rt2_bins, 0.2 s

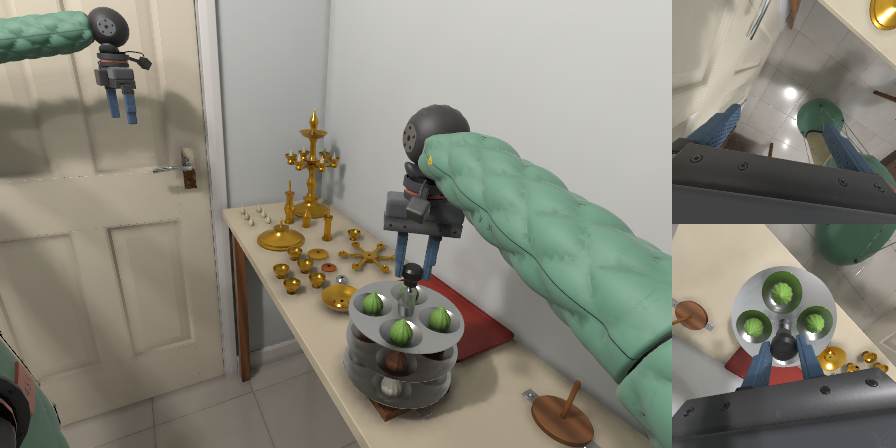R 622 -294 230, 0 0 -100, -58 81 0, 32. L 512 558 358, 0 0 -100, 0 -100 0, 110. Base. Camera 161 -530 521, 69 60 -40, 68 -73 6

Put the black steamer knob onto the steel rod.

0 129 128 127 128 128 128 202 128 128 128 128 128 128 0 128 128 128
